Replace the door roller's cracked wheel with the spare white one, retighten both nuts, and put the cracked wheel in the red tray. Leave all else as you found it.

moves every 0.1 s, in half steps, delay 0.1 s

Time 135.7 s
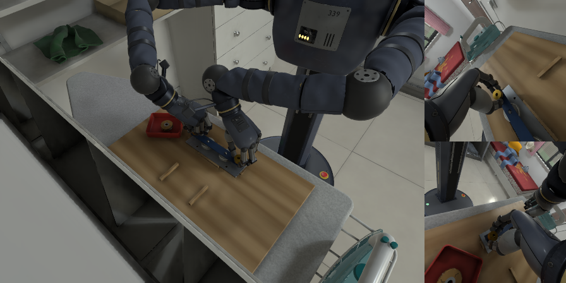C551 R478651384500600501596501472020t514530624i524564625m506565625r490540564l479539558e443583462 L509651357500600501454499589021t516471624i524436626m506435625r490460566l479461559e568589344

R500500502500600500500t502512497m500494498r500500497l501500497 L502500501498600500500t500488496i498510497m500507498r500500497l501500497
R500498500498590500500r500500497l501500497 L500500500500588500500t500488496r500500497l501500497
R500500500498578500500i498493498 L500498500500576500500t500487496i499509497m500507497r500500497l501499498
R500500502500572500500t503512497r500500497l500500498 L500498500500570502500i499509498m500506498r500500497l501500498
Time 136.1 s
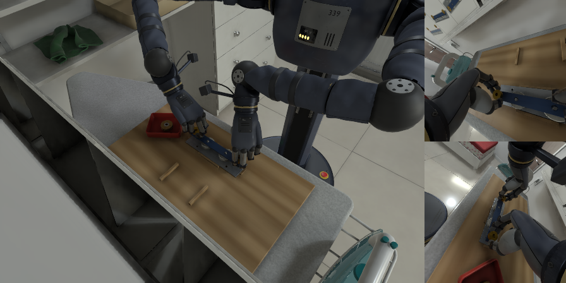C551 R478651384500600500559501419019t514530624i524563625m507564625r491540561l480539555e443582475 L509651357501600500518500598018t516470624i524438625m506438625r490460562l479461556e579587336

R502500501500570500500t502507498i499495499m500497499l500500498 L502498500500568502500r500500497l500500498
R502500500500568500500t502508498m500496499r499501497 L502498500500568500500r500500497l500500498
R502500500500570500500t503510497i499495498m499495498l500501498 L502500500500568500500
R502500501500574500500t503512497i499494498 L502500500500572500500r500499497l500499498
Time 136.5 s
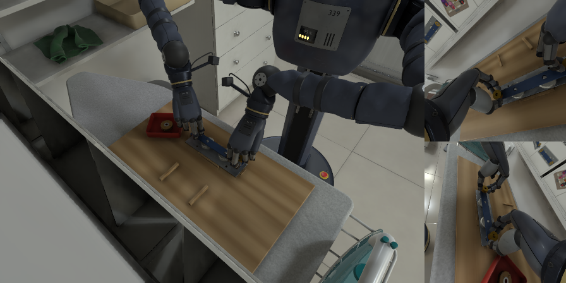C551 R479651384500600501519501402019t514530624i524562625m507565625r490540558l479539553e444582479 L509651357500600500559500581018t516470624i524438626m506438625r490460559l479460554e587585332

R500500500500578500500t503510497i499495498r500501499l500501499 L502500500502576500500
R500500500500582502500t503512497i499494498m500494498l500501499 L502500500502580500500e561484479
R500500498500586502500r500502499 L502500500502584500500r499499499l500499499
R501500498500584502500t502511497i498493498l500501499 L501500498502584500500
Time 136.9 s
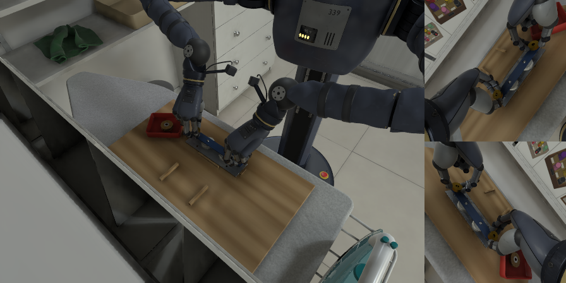C551 R479651384500600500455500411018t515530624i524562625m506564625r490542556l478541551e443584470 L510651357501600499596499529018t516470624i524438626m506438625r490459557l479459552e602581327

R500500500500576500500m500495498 L501500498502574501500
R500500500500568500500 L501500498502566501500r500498499
R500500500502564501500t502509498i499495499m500496499 L500500498500562500500
R500500500502562501500t502508498m500497499e511504424 L499500496500560500500e498520500
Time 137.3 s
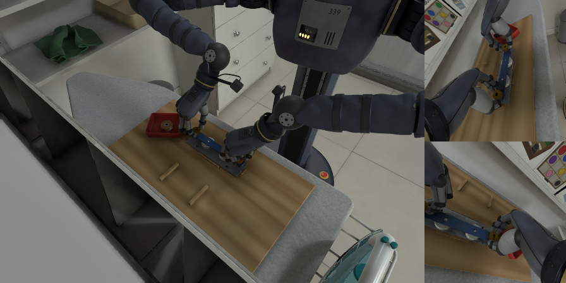C551 R479651384500600500417500445018t515530624i524563625m506564625r490543556l478541551e443587454 L510651357500600499597500477018t516470624i524438626m506438625r490457556l478459551e605578326

R500500500500562502500t501507498 L500500498502560500500e501562498
R500500500500562502500 L500498498502562500500e502594501
R501500498502572500500e518494430 L500500498501572498500e482594510
R502502500502588500500e524466418 L501502498501588498500
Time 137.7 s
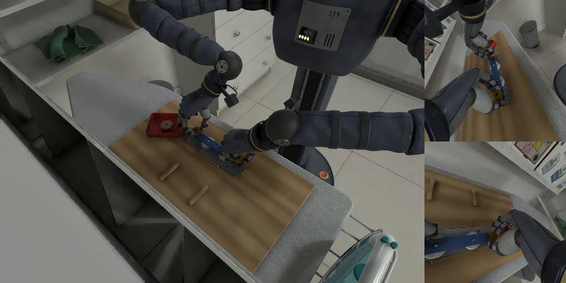C551 R479651383500600500400500490019t514529624i524562625m506564625r490543556l478541551e447587440 L510651356500600499576500436018t516470624i524438626m506438625r490457556l478459551e604594327

R500500500502598500500t502509498 L500500502500600500500
R500500500500600500500t502510497 L500500500500602500500
R500500500500576500500t503512497i499495498m500496499 L498500500500576500500
R498500500500536500500t503512497i499494498m500496498e524402462 L499500502500536500500e468502514
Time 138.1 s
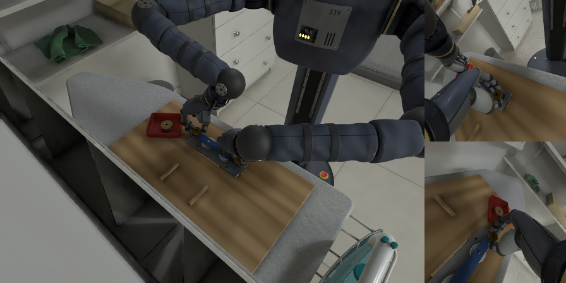C551 R479651383500600500416500554018t514530624i524562625m506564625r490543556l478541551e451588429 L509651356500600500520500402017t516470624i524438626m506438625r490457556l478459551e589599332

Rt503510498i499495499
Rt502506499i499495499m500497499
Rt502507498
L498500500
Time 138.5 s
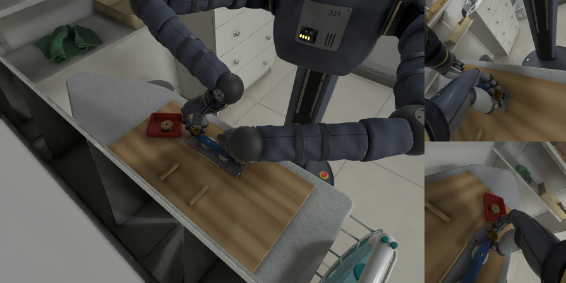C551 R479651383500600500418500557018t514530624i524562625m506564625r490543556l478541551e454575425 L510651357500600500516500401018t515470624i524438626m506438625r490457556l478459551e588599333

hold
hold
hold
hold
R500498502500494500500t501505499i499497499m500499500 L500500500500496500500t501490498i499506498m500504499
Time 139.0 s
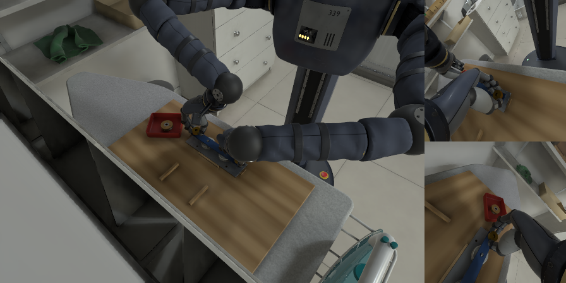C551 R479651384500600500418500557018t514530624i524562625m506564625r490543556l478541551e453575425 L509651357500600500517500401018t515470624i524438626m506438625r490457556l478459551e588599333

R500498500500482500500t500502500i500499500 L500500500500482500500t500497500i500502500m500501500
R500498500500448500500t500499500i500501500m500501500 L502500500500446500500t500501500i500499500m500499500
R500498502500412500500t500498500i500502500m500502500e485478534 L502500500500412500500t500502500i500497500m500498500e575488468
R500498502500404500500t500497500i500504500m500504500 L502500500500404500500t500503500i499496500m500497500
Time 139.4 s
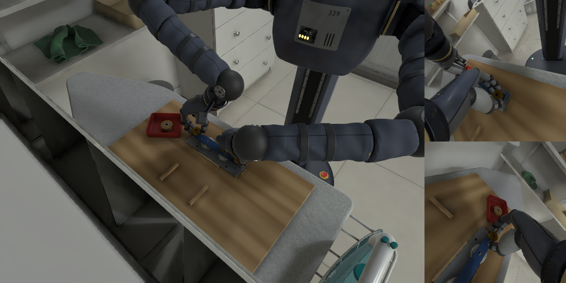C551 R479651384500600500406500533021t515528624i524563626m506565625r490543556l478541551e452572429 L509651357500600500542500409021t515472624i525437626m506436626r490457556l478459551e597598329

R500500502500412500500t499496500i500505500m500505500 L502498500500412500500t501504500i499495500m500496500e559460478
R500500502500418500500t500496500i500506500r500498503l500499501 L500500500500418500500t500504500i499493499m500494499r500501502l501502503
R500500502500424500500m500503500r500498506l501498505e480488564 L500500500500422500500i500495499m500495499r500502506l500502505
R500500502498428500500r500499504l500499504e477506577 L501500504500426502500m500497500r500501504e519474495
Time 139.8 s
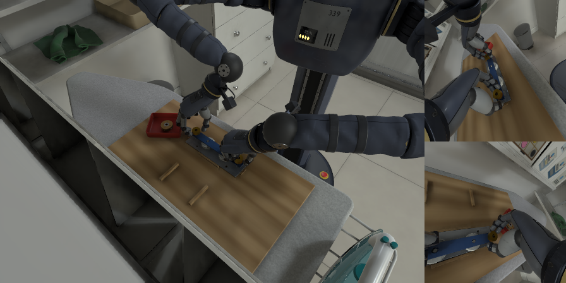C551 R479651384500600501405500469031t515524624i524570626m506570625r490541558l478541551e448569441 L510652356501600500588499453031t515476624i524430626m506430625r490458557l479460553e606589326

R500500500498428499500m501501500r500500502l501499506e476526592 L501498504500428502500r500501506e510498498
R500500500500426498500r500500502e479536602 L500500502500426500500r500501505l501500502
R498500500500424500500l501499504 L498498500500424500500r500502503
R499500502500422500500r500500502l500500502 L498498500500420500500i500501500r500500502l501500502
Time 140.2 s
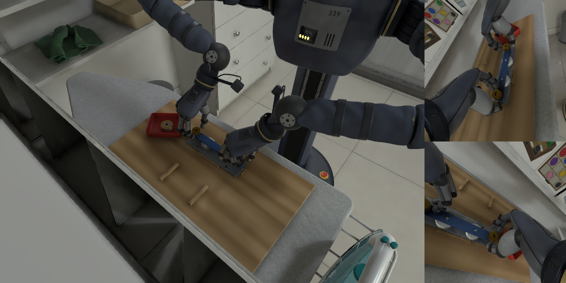C551 R479651384500600501434501424033t515523624i524571626m507571625r490541562l479539558e443575461 L510651357501600500600499504034t515477624i524429625m506428625r490460565l479461557e606589326

R499500502500418498500r500500502 L498500500500416500500r500500501l500500502
R498500500500414498500r500500502e504494571 L500500500498412500500
R498500500500422498500r500500502 L498500500498420500500
R498498499500436498500 L498500500498434499500l500500501
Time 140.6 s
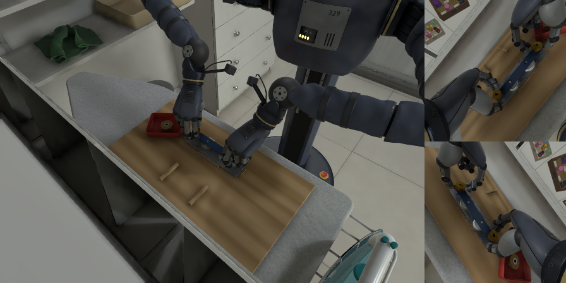C551 R479651384499600501490501401033t515523624i524571626m507571625r490541565l479539559e444574474 L510651357499600500579500561033t515477624i524429625m506428625r490460566l479461559e597594329

R500500498500444498500 L500502498500442498500
R500500498500446498500 L501500498500444498500e450508522
R498500499500446498500e500500498 L502500500500444498500
R498498499498444500500e496522501 L500500502500444498500
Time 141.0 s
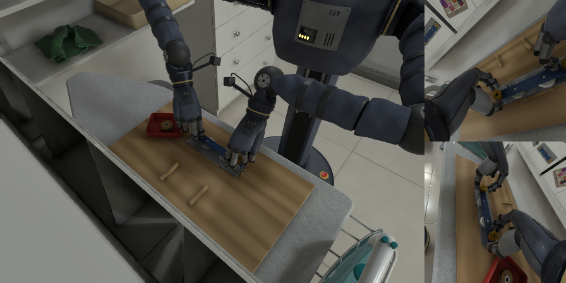C551 R479651384500600501526501404033t515523624i524571626m507571625r490541566l479539559e444571475 L510651357499600500551500586033t515477624i524429625m506428625r490460566l478461560e589597332

R498500500500444500500e494536493 L499502502500446500500
R500500500500442500500e495536487 L499502502500444500500e455490525
R502500500500428500500e494544473 L500502500500430498500e441464530
R502500500500412500500 L500498498500412498500e435474540
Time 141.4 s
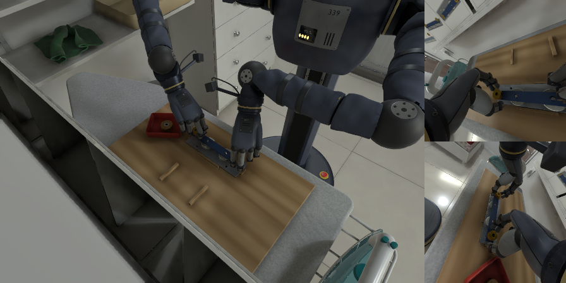C551 R478651384500600501562501422033t515523624i524571626m507571625r490541566l479539559e443577473 L509652357499600500512500599033t515477624i524429625m506428625r490460566l478461560e580598337

R500500500500398498500 L498498499500400500500e437484546
R500500498500392498500 L500500500500394500500e445472544
R501498498500418498500e504512429 L500498498500418500500e457468535
R501498498500460500500 L500498498500460500500
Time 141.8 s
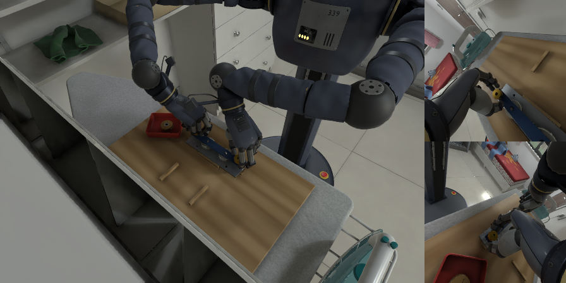C551 R478651384500600500599500489033t515523624i524571626m507571625r490541566l479539559e443583456 L509651357500600500438500579033t515477624i524429625m506428625r490460566l478461560e565590347

R500500502
hold
Ri499498500 Lm500501500
Rt500505500i499494500m500495500 L502500500500502500500t500495500i500504500m500505500
